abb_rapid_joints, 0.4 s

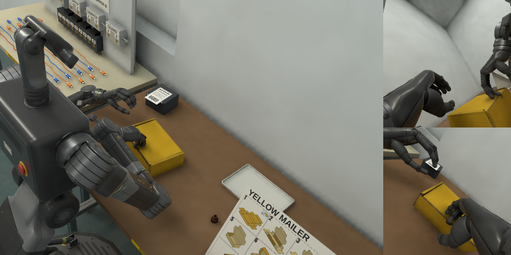R joints 38 10 -78 119 -8 -103 74, 350 49 77, 18 2 -98, 98 4 18, 41, tips 15 14 124, 20 81 125, 5 60 122, -13 80 121, -27 82 109. L joints 11 23 4 78 128 -77 -85, 444 190 131, 26 -90 -35, -24 29 -93, 24, tips 15 -27 124, 21 -66 125, 4 -67 125, -13 -67 122, -28 -69 110. Torso joints 313. Base. Camera -321 -838 1171, 57 49 -66, 73 -68 12
T_ROB_R: MoveAbsJ [37.9,10.3,-77.8,118.5,-8.2,-103.4,74.4], vmax, fine, tool0;
T_ROB_R: g_MoveTo 41.3;
T_ROB_R: Set_thumb [15.2,14.1,124.5];
T_ROB_R: Set_index [20.2,80.8,125.4];
T_ROB_R: Set_middle [4.9,60.1,121.7];
T_ROB_R: Set_ring [-12.8,80.1,121.3];
T_ROB_R: Set_little [-27.3,81.6,109.2];
T_ROB_L: MoveAbsJ [10.8,22.5,4.2,78.3,128.2,-77.0,-85.0], vmax, fine, tool0;
T_ROB_L: g_MoveTo 24.1;
T_ROB_L: Set_thumb [15.2,-27.2,124.3];
T_ROB_L: Set_index [20.5,-66.0,125.5];
T_ROB_L: Set_middle [4.4,-66.6,125.1];
T_ROB_L: Set_ring [-12.7,-66.8,121.7];
T_ROB_L: Set_little [-27.9,-68.8,109.5];
Set_torso [313.0];
Set_base [0.0,0.0,0.0];

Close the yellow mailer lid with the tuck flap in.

T_ROB_R: MoveAbsJ [38.3,10.1,-76.3,118.2,-5.1,-104.1,73.0], vmax, fine, tool0;
T_ROB_R: g_MoveTo 37.7;
T_ROB_R: Set_thumb [15.2,20.2,124.5];
T_ROB_R: Set_index [21.1,72.8,125.6];
T_ROB_R: Set_middle [3.8,71.3,125.5];
T_ROB_R: Set_ring [-12.8,75.1,121.3];
T_ROB_R: Set_little [-27.3,76.6,109.2];
T_ROB_L: MoveAbsJ [6.9,27.2,-0.5,83.7,132.7,-63.0,-88.2], vmax, fine, tool0;
T_ROB_L: g_MoveTo 25.9;
T_ROB_L: Set_thumb [15.0,-26.5,124.3];
T_ROB_L: Set_index [20.5,-66.2,125.5];
T_ROB_L: Set_middle [4.4,-67.6,125.1];
T_ROB_L: Set_ring [-12.7,-67.8,121.7];
T_ROB_L: Set_little [-27.9,-69.4,109.5];
Set_base [0.3,0.0,0.0];
